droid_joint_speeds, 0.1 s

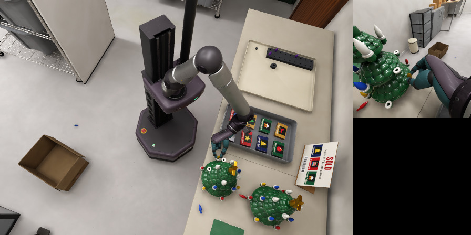R joints -5 28 19 112 115 -78 20, 490 -42 943, 59 -39 -70, -55 -83 0, 1, tips 15 36 124, 16 59 125, 6 45 62, -10 42 56, -22 42 51. Torso joints 615. Base. Camera 553 -398 1953, -31 28 -91, 58 81 5

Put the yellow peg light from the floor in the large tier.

[-0.02, 0.08, -0.01, 0.01, -0.03, 0.02, 0.09, 1.00, 0.000, 0.000, 0.000, 0.000, 0.000, 0.000, 0.000, 0.000, 0.000, 0.000, 0.000, 0.000, 0.000, 0.000, 0.000, 0.000, 0.000, 0.000, 0.00]
